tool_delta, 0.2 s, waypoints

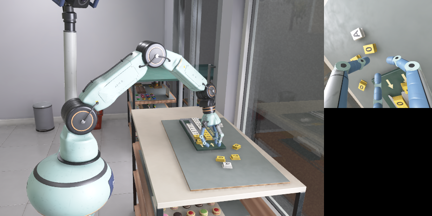R 256 582 1251, 18 96 -21, -54 28 80, 46, tips 0 -30 147, 27 15 147, -27 15 147. Base. Camera 658, 0 31 95, 100 -1 0

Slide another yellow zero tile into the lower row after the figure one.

R508474521480506523499t500500500i500500500m500500500 B500500500
